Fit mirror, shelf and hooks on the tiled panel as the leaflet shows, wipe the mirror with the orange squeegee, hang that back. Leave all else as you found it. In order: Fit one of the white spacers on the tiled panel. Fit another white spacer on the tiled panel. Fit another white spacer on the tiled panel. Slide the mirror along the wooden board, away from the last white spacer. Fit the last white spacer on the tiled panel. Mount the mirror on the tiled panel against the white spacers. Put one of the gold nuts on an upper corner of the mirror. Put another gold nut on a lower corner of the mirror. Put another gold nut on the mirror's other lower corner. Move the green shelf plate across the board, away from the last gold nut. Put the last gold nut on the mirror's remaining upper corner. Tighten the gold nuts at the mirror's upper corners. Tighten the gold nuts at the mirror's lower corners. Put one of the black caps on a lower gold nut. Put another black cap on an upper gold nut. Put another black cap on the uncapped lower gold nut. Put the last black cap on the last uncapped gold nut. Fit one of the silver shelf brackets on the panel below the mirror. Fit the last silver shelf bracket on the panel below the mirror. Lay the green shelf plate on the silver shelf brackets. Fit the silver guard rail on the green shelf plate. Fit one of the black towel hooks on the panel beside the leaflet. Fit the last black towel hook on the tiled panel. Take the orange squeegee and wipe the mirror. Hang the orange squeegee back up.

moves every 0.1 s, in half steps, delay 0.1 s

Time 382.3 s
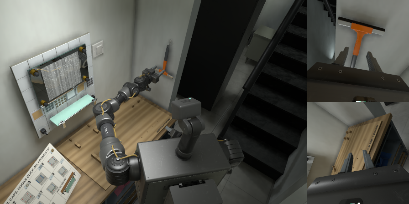C545 R560793487457542580579561511031e645797426 L538724559558500582418500558055e460728452

L521514527500502500485
L533524541
L536526547
L534520545
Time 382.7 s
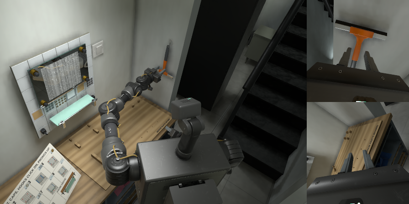C545 R560793487457542580579561511031e645797426 L542727565558500581419500558040e467728454

L525512536
L517506525
L510504517
L505500509
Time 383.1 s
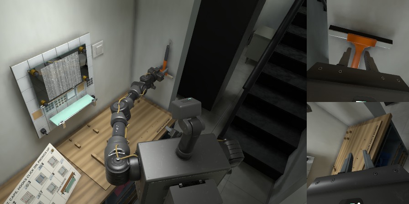C545 R560793487457542580579561511031e645797426 L547730572559500581419500559040e482727456

hold
hold
L498500500500500500472
hold
hold
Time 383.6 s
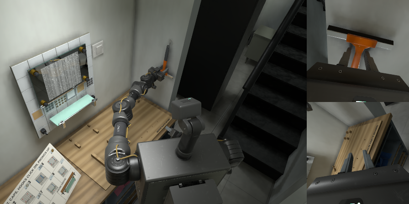C545 R560793487457542580579561511031e645797426 L548730573558500581419500558040e485727457

hold
hold
hold
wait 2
L498494498
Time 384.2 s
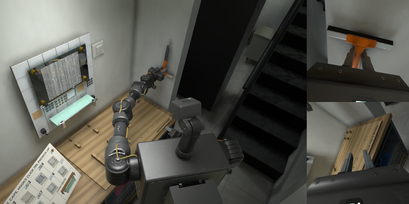C545 R560793487457542580579561511031e645797426 L548730573558500581419500558024e485727457

L497488494
L492484487
L487484480
L479486473
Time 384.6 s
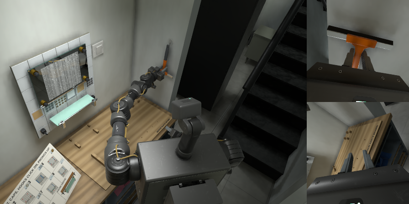C545 R560793487457542580579561511031e645797426 L547728571558500581419500558024e482726456

L471488462
L456486437
L443482417502500500500
L434476408505496507500
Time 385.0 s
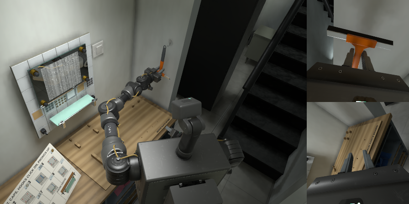C545 R561793488456542580579561511031e645797426 L540725561558500582418500558024e466728454

L434470406510492514500
L436462408513488522500
L438458411517486526500
L435456412518484531500e416460450
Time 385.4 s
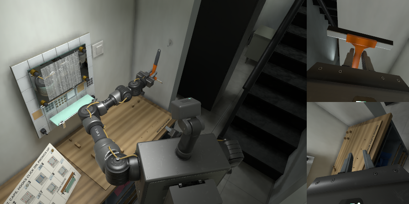C545 R560793487456542580579561511031e645796426 L526719543552500585415487551024e443728444

L433458412518482533500e424458449
L431456416516482532500e430454448
Re498504500 L431458416514482532500e433454444
L429458418514482532500e435448441
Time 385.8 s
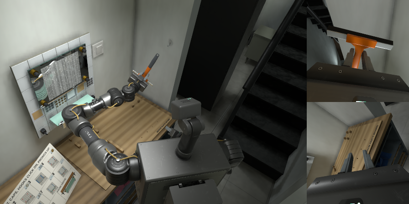C545 R560793487457542580579561511031e645797426 L512710525541500591416462538024e427720434

L427458417512482534500e442448438
L422462421510482534500e447452432
Re498502500 L418466422510482532500e448448426
L413466426510484532500
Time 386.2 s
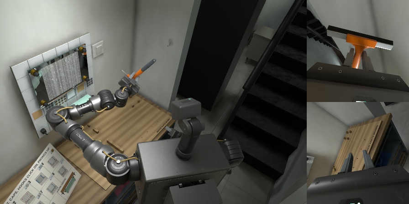C545 R560793487457542580579561511031e644797426 L497702508529500596423441524024e414710421

L411468427508484531500
L409472429506484531500
L407472431504484531500
L404472432504482531500
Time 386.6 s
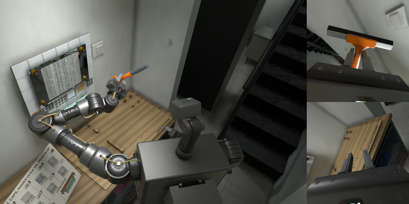C545 R560793487457542580579561511031e645797426 L478697493519500598436424512024e404701403

L402474434504482531500
L402474434502484531500e475490392
L402474434502484531500e479500388
L402474432502484531500e485508391
